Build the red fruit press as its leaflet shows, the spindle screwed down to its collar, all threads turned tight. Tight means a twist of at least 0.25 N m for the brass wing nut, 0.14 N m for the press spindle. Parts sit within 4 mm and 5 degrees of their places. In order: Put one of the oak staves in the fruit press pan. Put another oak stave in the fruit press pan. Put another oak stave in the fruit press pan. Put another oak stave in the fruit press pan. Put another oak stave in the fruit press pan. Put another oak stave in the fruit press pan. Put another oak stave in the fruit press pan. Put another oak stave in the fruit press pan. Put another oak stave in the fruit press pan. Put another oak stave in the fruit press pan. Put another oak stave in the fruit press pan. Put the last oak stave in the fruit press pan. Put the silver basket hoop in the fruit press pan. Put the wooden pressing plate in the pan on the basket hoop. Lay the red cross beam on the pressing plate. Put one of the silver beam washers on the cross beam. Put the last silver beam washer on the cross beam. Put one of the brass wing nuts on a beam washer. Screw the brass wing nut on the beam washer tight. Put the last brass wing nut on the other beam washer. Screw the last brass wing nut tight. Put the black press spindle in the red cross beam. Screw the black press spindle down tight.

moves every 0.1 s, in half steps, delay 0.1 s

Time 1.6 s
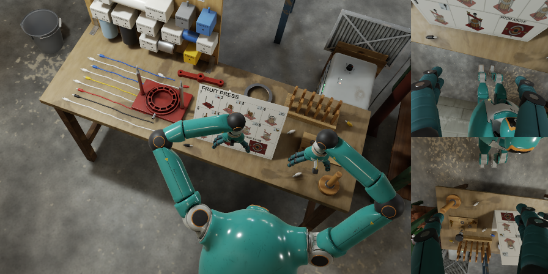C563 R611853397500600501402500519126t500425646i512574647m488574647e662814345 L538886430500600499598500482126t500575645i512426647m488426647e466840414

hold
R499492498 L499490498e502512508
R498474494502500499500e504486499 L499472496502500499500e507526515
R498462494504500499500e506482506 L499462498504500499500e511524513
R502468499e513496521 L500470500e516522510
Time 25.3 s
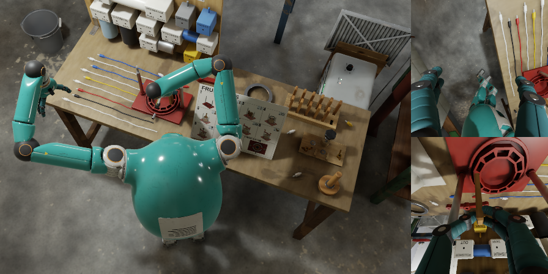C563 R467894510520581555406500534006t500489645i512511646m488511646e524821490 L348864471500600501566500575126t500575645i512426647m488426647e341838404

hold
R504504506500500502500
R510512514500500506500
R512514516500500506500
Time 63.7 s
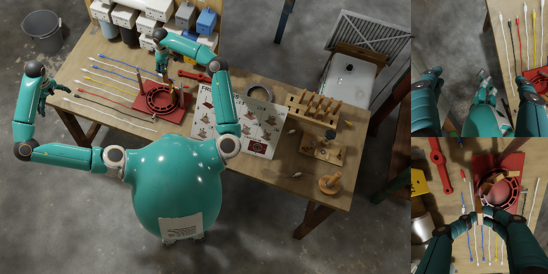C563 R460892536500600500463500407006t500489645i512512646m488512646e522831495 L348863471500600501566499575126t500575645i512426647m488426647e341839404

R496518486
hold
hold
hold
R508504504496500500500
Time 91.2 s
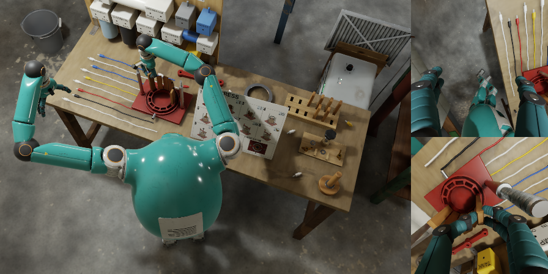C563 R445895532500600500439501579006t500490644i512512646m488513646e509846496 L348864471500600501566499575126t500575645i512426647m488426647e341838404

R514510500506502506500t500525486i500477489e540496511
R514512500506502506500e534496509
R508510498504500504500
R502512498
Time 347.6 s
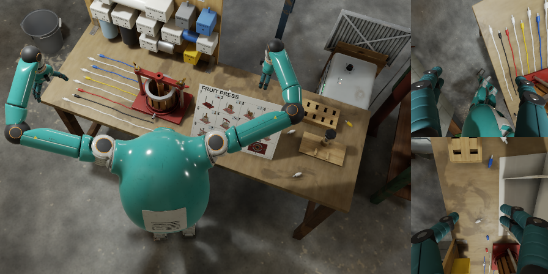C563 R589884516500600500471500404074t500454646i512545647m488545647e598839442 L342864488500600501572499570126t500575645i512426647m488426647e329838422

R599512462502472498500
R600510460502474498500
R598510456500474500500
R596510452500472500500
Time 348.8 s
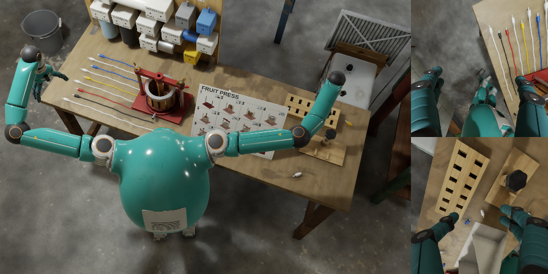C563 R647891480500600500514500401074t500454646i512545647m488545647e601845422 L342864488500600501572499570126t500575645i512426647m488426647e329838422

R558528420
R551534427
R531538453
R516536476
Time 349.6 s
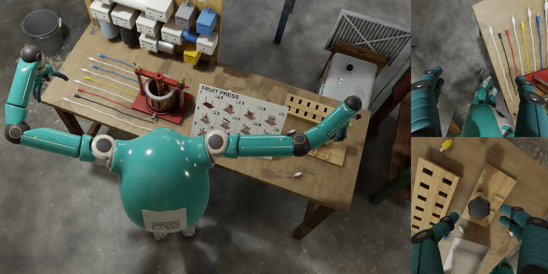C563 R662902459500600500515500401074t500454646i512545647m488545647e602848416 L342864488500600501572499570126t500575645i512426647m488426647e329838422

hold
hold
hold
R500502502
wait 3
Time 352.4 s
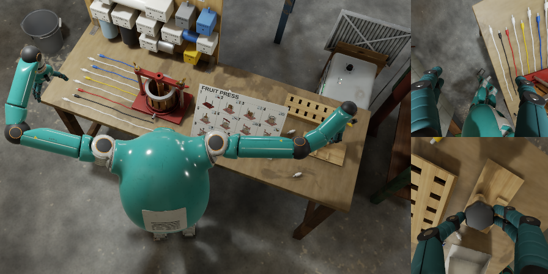C563 R661913459500600500515500401049t500466646i512532647m488531647e602851414 L342864488500600501572499570126t500575645i512426647m488426647e329838422

Rt500532488i500477493m500477493
Ri500476493
Rt500530489i500475493m500476493
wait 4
R500498500
hold
R500498500
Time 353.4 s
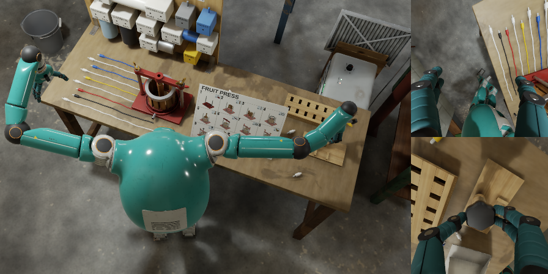C563 R662913459500600500515500401045t500469645i512531647m488530646e602851414 L342864488500600501572499570126t500575645i512426647m488426647e329838422

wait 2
R500476500
R500454500
R500442500
R494438505500498500500
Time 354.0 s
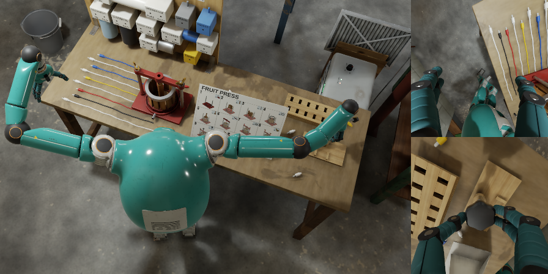C563 R662908459500600500514500401045t500469645i512531647m488530646e602850414 L342864488500600501572499570126t500575645i512426647m488426647e329838422

R474440525500482500500
R452448547500462500500
R436454561500454500500
R426462568500452500500e501500510
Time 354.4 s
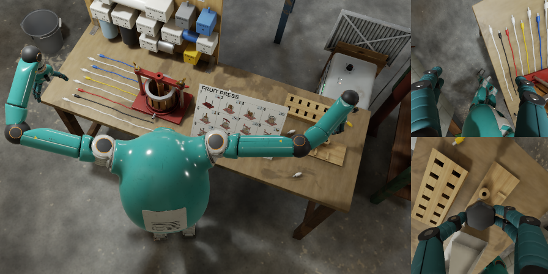C563 R656895464500600500528500404045t500469645i512531647m488530646e601847414 L342864488500600501572500570126t500575645i512426647m488426647e329838422

R420468568500450500500
R418468569500450500500
R418470567498450502500
R416472565498450502500
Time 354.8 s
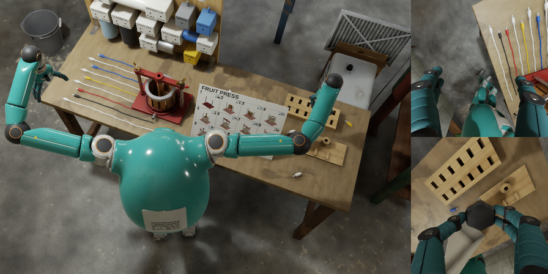C563 R637887481501600500565500424045t500469645i512531647m488530646e601845419 L342864488500600501572500570126t500575645i512426647m488426647e329838422

R412474561500452500500
R409476557500452500500
R407476552500450502500
R404476548500450502500
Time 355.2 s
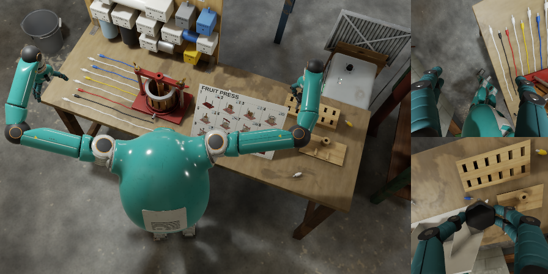C563 R620882493501600499586499449045t500469645i512531647m488530646e601843424 L342864488500600501572500570126t500575645i512426647m488426647e329838422

R404476544500450502500
R402478540500450502500
R397478535500450502500
R397478531500450500500
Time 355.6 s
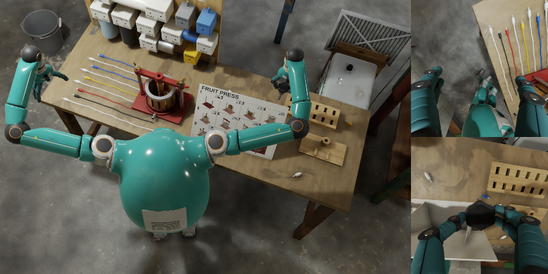C563 R599877503500600500599500486045t500469645i512531647m488530646e600841432 L342864488500600501572500570126t500575645i512426647m488426647e329838422

R397478531500450500500
R396480529500450502500e481476546
R398480526500452502500
R398476526500452500500
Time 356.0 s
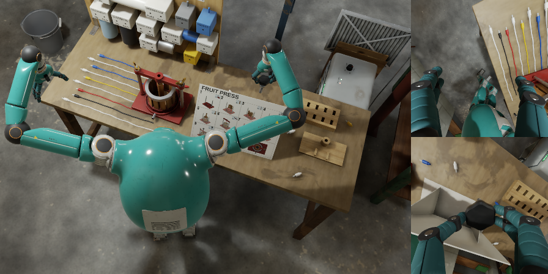C563 R576872510500600500597500524045t500469645i512531647m488530646e597837442 L342864488500600501572500570126t500575645i512426647m488426647e329838422

R398480528498450500500
R397478531500450502500
R399476530500450502500
R398474528500450500500
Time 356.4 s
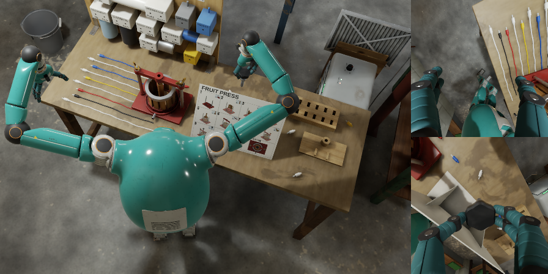C563 R550867517500600500578500562045t500469645i512531647m488530646e587829459 L342864488500600501572500570126t500575645i512426647m488426647e329838422

R396474527500450500500e446472560
R398474522500452502500e441472556
R397470518500452502500i500474492e437472553
R397470516500450500500e433476551
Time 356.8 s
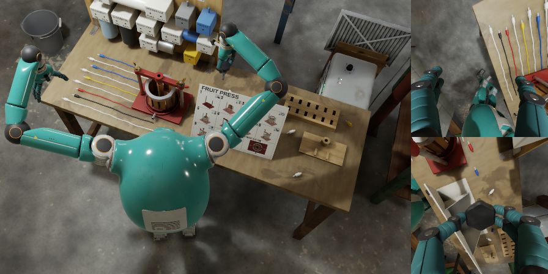C563 R527861523500600500550500587045t500469645i512531647m488530646e574823472 L342864488500600501572500570126t500575645i512426647m488426647e329838422

R395470513500450500500e428474545
R394470509500450500500e424482546
R396466502500450502500e423478536
R397472498500452502500e421486536
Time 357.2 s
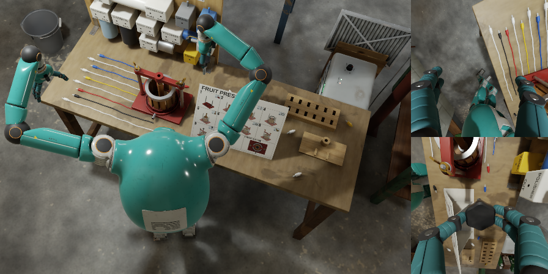C563 R507855525500600500518500598045t500469645i512531647m488530646e561819480 L342863488500600501572499570126t500575645i512426647m488426647e329838422

R395464495502452502500e416482529
R397472492500452500500e407474519
R395470491500450500500e406470507
R394478489500450500500e406482507
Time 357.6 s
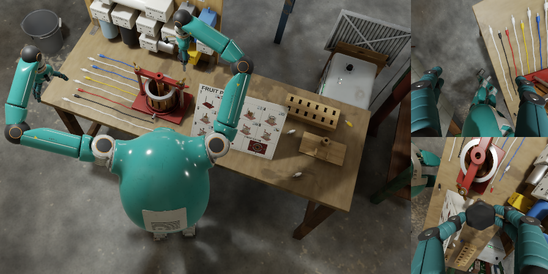C563 R484848524500600500481500598045t500469645i512531647m488530646e542815485 L342863488500600501572499570126t500575645i512426647m488426647e329838422

R396482486500452502500e410490505
R406494487500456502500
R433508489500466500500
R463522494500478500500
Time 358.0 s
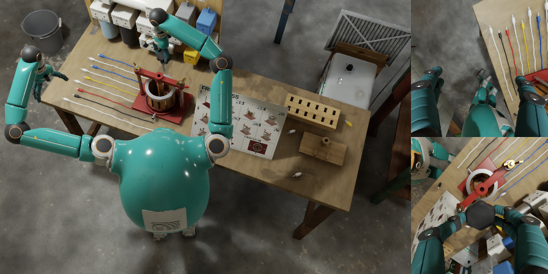C563 R461845521500600500447500585045t500469645i512531647m488530646e522813487 L342864488500600500572500570126t500575645i512426647m488426647e329838422

R488520497500490502500
R498506500
hold
hold
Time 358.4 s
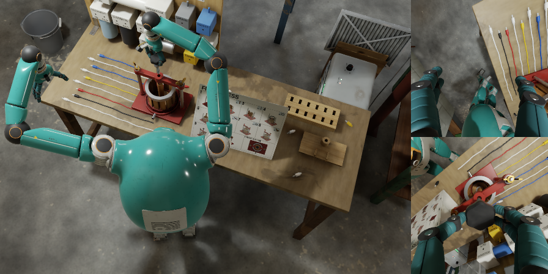C563 R456848520500600500439500579045t500469645i512531647m488530646e519814488 L342864488500600501572500570126t500575645i512426647m488426647e329838422

hold
hold
R504510498502500502500
R504520496
R504522498502500502500
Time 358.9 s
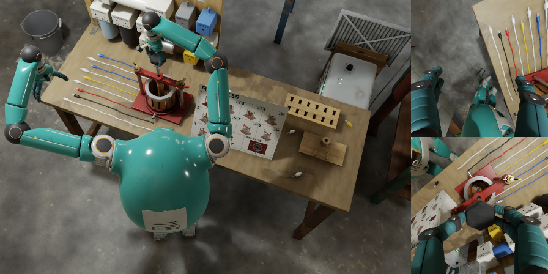C563 R457850520499600501439499579045t500469645i512531647m488530646e521815489 L342864488500600501572499570126t500575645i512426647m488426647e329838422

R502518498502500502500
R502514498
R502510500
R500508500
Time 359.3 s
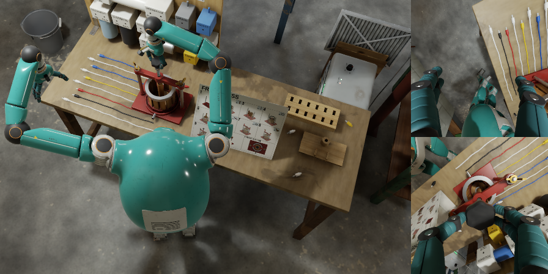C563 R457854520498600502439497579045t500469645i512531647m488530646e523816490 L342864488500600501572499570126t500575645i512426647m488426647e329838422

R500508500
hold
hold
hold
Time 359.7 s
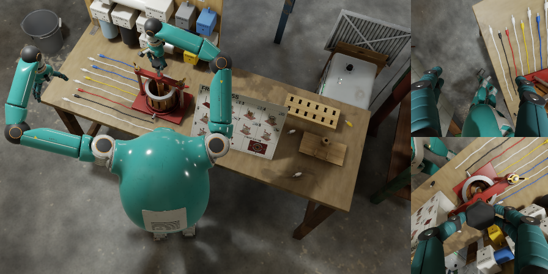C563 R457855520498600502439497579045t500469645i512531647m488530646e524817490 L342864488500600501572499570126t500575645i512426647m488426647e329838422

R500512500
R500524500
R500530500
R500528498
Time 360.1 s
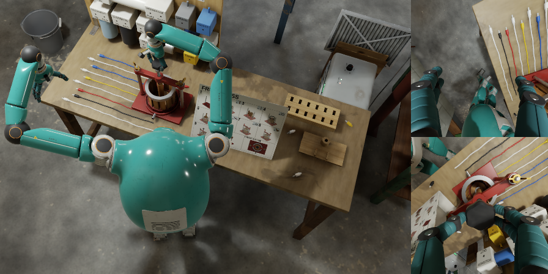C563 R457859520498600502439497579045t500469645i512531647m488530646e525818491 L342864488500600501572499570126t500575645i512426647m488426647e329838422

R500526498
R500522500500504500500e506504501
R500514500500526500500e504494496
R500502498500552500500e499484490
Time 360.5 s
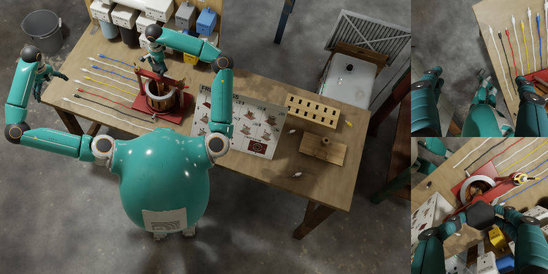C563 R457864520498600502440497580045t500469645i512531646m488530646e526820492 L342864488500600501572499570126t500575645i512426647m488426647e329838422

R498502498500580500500
R498502498500600498500t500529490m500475492
R498504498500608498500
R496504498500610500500e484478485
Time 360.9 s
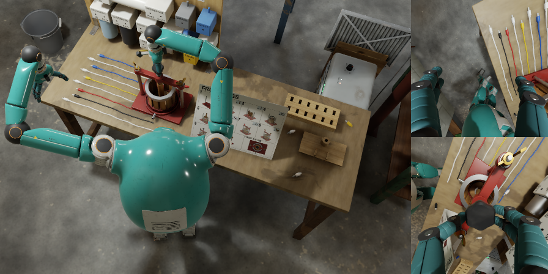C563 R457864520500600503502497600045t500469645i512531646m488530646e524815489 L342864488500600501572499570126t500575645i512426647m488426647e329838422

R496504500500610500500
R496504500500612498500
R496504500500612498500e482480484
R498504502502612498500
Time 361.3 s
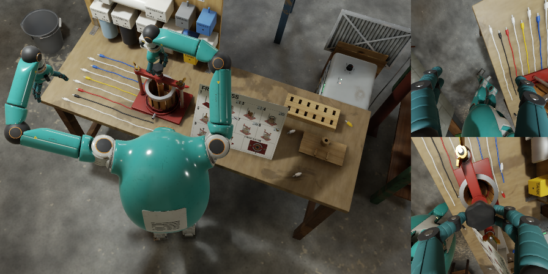C563 R456864520502600502568497573045t500469645i512531646m488530646e522812486 L342864488500600501572500570126t500575645i512426647m488426647e329837422

R498504502502610498500
R498504504500610498500e480482484
R498504504500612498500
R500504504502612498500
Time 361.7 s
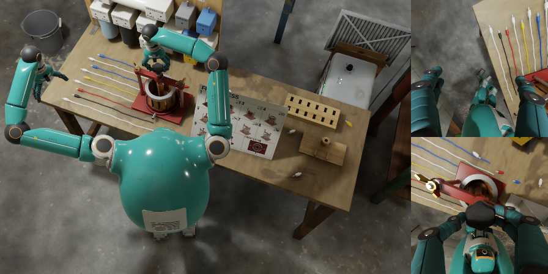C563 R456864520503600499599497488045t500469645i512531646m488530646e518806482 L342864488500600501572499570126t500575645i512426647m488426647e329838422

R500504504502610498500
R502504504500610496500e484482480
R502504504500612496500
R502504504500612498500
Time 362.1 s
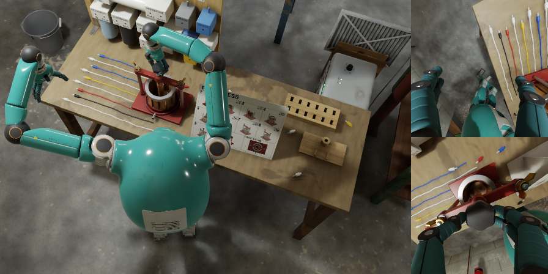C563 R456864520502600498566497425045t500469645i512531646m488530646e516804479 L342864488500600501572499570126t500575645i512426647m488426647e329838422

R504504504500610498500e495494494
R504504504500610498500e504500502
R506504503500612498500e510502503
R506504501500612498500e508500501
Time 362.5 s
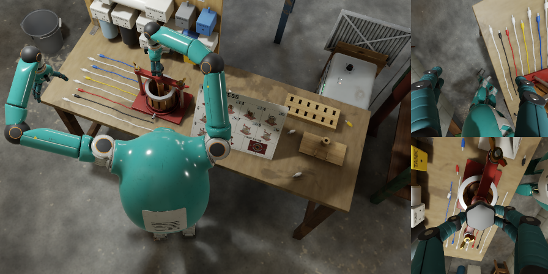C563 R456864521499600497478497403044t500469645i512531646m488530646e515801476 L341864488500600501572499570126t500575645i512426647m488426647e329838422

R506504501498612498500e508498499
R506504499500610498500e510500503
R506504499500610498500e514502503
R506504499500608498500
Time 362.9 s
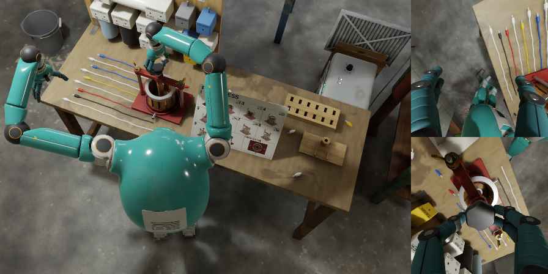C563 R456864521497600499413497451045t500469645i512531646m488530646e518801476 L341864488500600501572499570126t500575645i512426647m488426647e329838422

R504504498500590498500
R504504498500566500500
R504504500500536500500
R504504500498512498500
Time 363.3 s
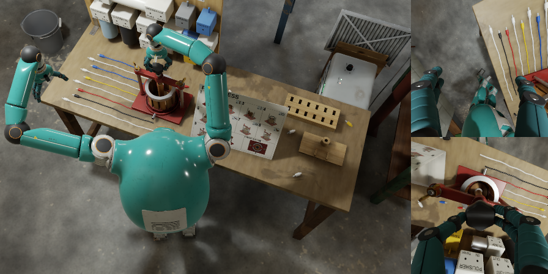C563 R457864520496600501401496509044t500469645i512531646m488530646e516798473 L341864488500600501572499570126t500575645i512426647m488426647e329838422

hold
R504504500500500500500
hold
hold
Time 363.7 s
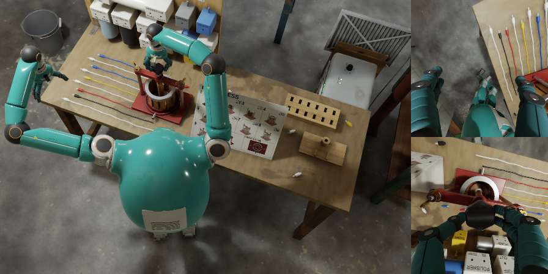C563 R457864520496600500401496512044t500469645i512531646m488530646e516798473 L341864488500600501572499570126t500575645i512426647m488426647e329838422

Rt500522494i500480494m500481495
Rt500508499i500493499m500493499
Rt500499500i500501500m500501500
Rt500498500i500502500m500502500
Rt500497500i500503500m500503500
Rt500496500i500503500m500503500
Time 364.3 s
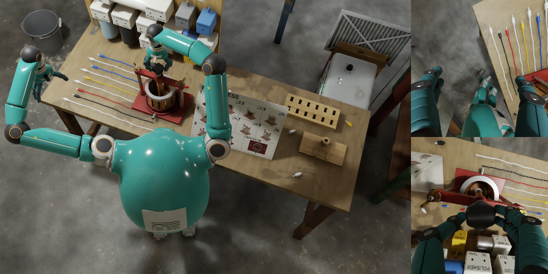C563 R457864520496600500401496512049t500468645i512534647m488533646e516798473 L342864488500600501572499570126t500575645i512426647m488426647e329838422

Rt500494500i500505500m500505500
Rm500505500
Ri500502500m500503500
Rm500501500
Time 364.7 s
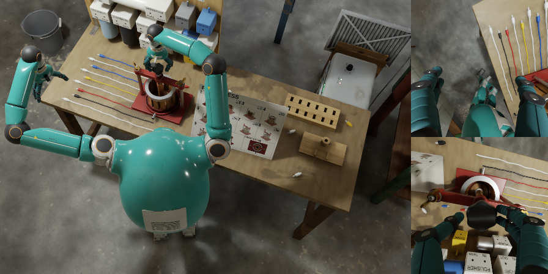C563 R457865520496600500401496512058t500462645i512538647m488537646e516798473 L342864488500600501572499570126t500575645i512426647m488426647e329838422

R498500500500496500500
R496498500500474500500
R494498501500446500500
R496498500498416500500
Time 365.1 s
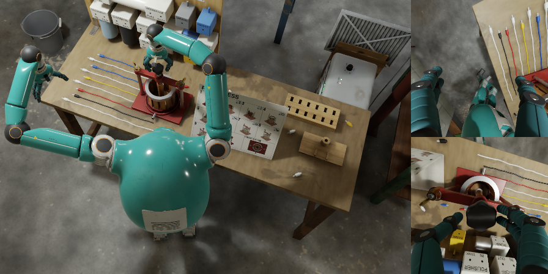C563 R457865520497600500400497498060t500461645i512539647m488538646e517800475 L342864488500600501572499570126t500575645i512426647m488426647e329838422

R498498500498396500500
R498500502500388502500
R498500500500386502500
R500500500498388502500
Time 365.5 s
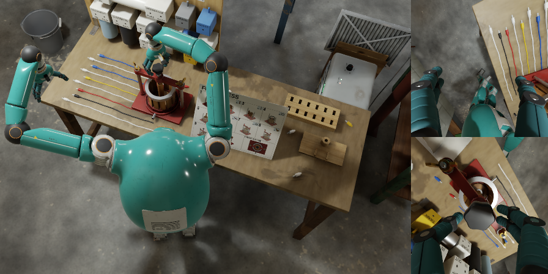C563 R456864520498600498423497436060t500461645i512539647m488538646e519804480 L342864488500600501572499570126t500575645i512426647m488426647e329838422

R500500500498388502500e506522519
R498500500500386500500
R498500500500386500500
R498500500498386502500
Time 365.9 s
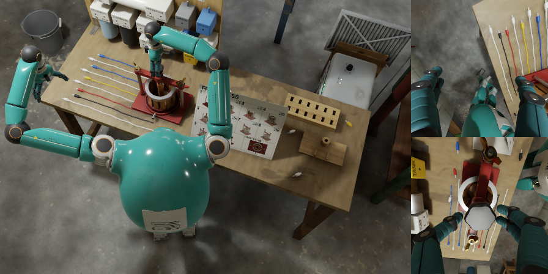C563 R456864520501600497508497400060t500461645i512539647m488538646e520811486 L342864488500600501572499570126t500575645i512426647m488426647e329838422

R500500500498386502500e503518514
R500500500500386502500
R500500498500386500500
R500502500500386500500
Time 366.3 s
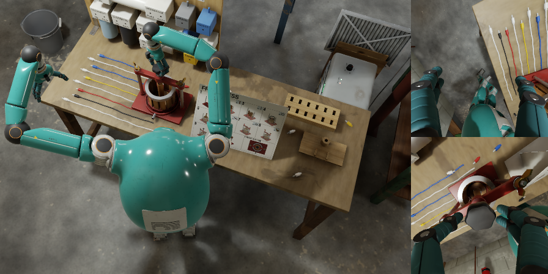C563 R456864520502600498581497442060t500461645i512539647m488538646e521815489 L342864488500600501572499570126t500575645i512426647m488426647e329838422

R500500500500386500500
R500500500500386502500e505516512
R500500500498388502500
R500500500498388500500
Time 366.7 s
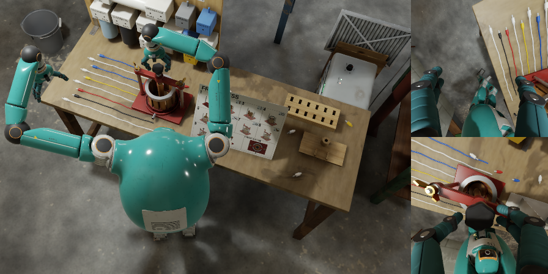C563 R456864520503600501599497513060t500461645i512539647m488538646e522818491 L342864488500600501572499570126t500575645i512426647m488426647e329838422

R500500498500386500500e503514510
R498500498500386502500
R500500500500386502500
R502500500498386500500
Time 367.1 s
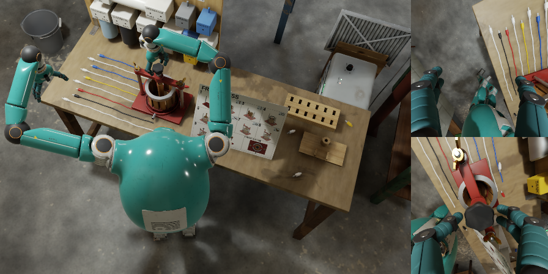C563 R456864520501600503555497583060t500461645i512539647m488538646e523822493 L342864488500600501572499570126t500575645i512426647m488426647e329838422

R502500500498390500500t500502500i500497500m500497500e505514508
R500500502500408500500t500507500i500495500m500495500
R500500500500430500500t500503500i500497500m500497500
R500500500500462500500t500505500i500495500m500495500
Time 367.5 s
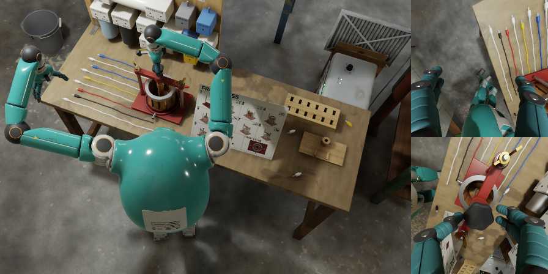C563 R456864520499600503473497596055t500464645i512536647m488535646e525827496 L342864488500600501572499570126t500575645i512426647m488426647e329838422

Rt500499500i500495500m500495500
Ri500495500
Ri500495500m500495500
R500500500500500500500i500495500m500495500
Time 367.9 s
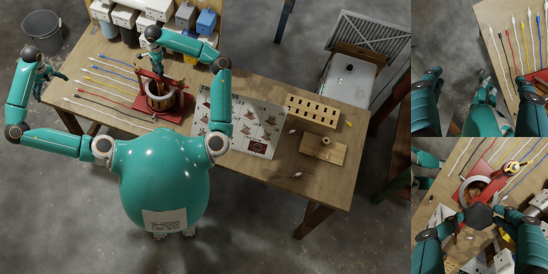C563 R456864520499600503463497593051t500464645i512532647m488531646e525827496 L342864488500600501572499570126t500575645i512426647m488426647e329838422

Ri500495500m500495500
Rt500505499i500497499m500497499
Rt500517497i500488497m500489497
Rt500528492i500480494m500480494
Rt500531490i500477493m500477493
Rt500531489i500475492m500476492
Rt500530490
hold
Rm500476492
R500500500500504500500
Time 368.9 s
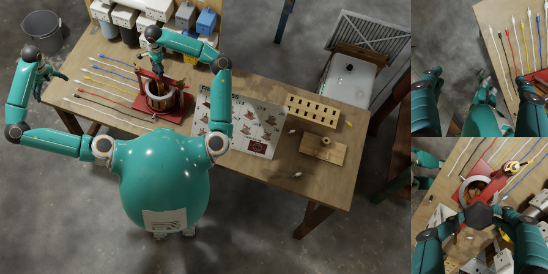C563 R456864520499600503463497593045t500466645i512528646m488528646e525827496 L342864488500600501572499570126t500575645i512426647m488426647e329838422

R500500500500524500500
R498500500500550500500
R498500500500578500500
R498500500500598500500
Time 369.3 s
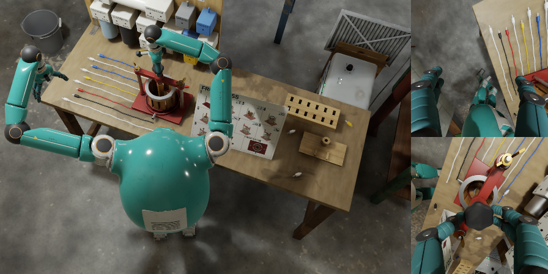C563 R456865520499600503489497599045t500466645i512528646m488528646e525826495 L342864488500600501572499570126t500575645i512426647m488426647e329838422

R498500500500604498500
R498502500500606498500e493480489
R498502500502608500500
R498500500502608500500
